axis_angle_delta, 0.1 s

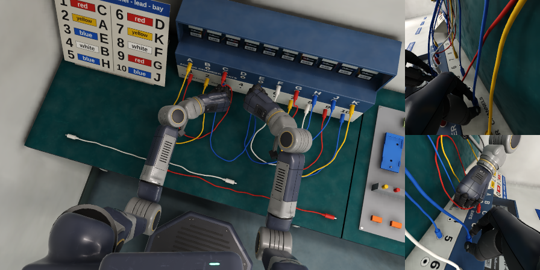R 613 -39 131, 83 4 -56, -2 100 4, 2, tips 15 34 124, 16 57 127, 7 44 64, -10 43 57, -22 42 52. L 626 78 49, 89 2 -46, 1 100 5, 0, tips 15 -35 124, 16 -56 126, 7 -45 63, -10 -43 56, -22 -42 50. Base. Camera 149 -10 1148, 27 9 -96, 29 -96 -1

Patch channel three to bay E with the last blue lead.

right position: 0.1 0.0 -0.1; rotation: -0.22 0.97 -0.08 0.1; gripper: 0.0; thumb: 0.1 0.9 -0.2; index: 0.1 -1.0 -0.3; middle: 0.0 0.0 0.0; ring: 0.0 0.0 0.0; little: 0.0 0.0 0.0
left position: 1.0 0.4 0.3; rotation: -0.12 -0.59 0.80 0.6; gripper: 0.0; thumb: 0.4 -3.4 -1.6; index: 0.7 3.6 -1.9; middle: -0.1 0.0 0.0; ring: 0.0 0.0 0.0; little: 0.0 0.0 0.0
base: 0.0 0.0 0.0
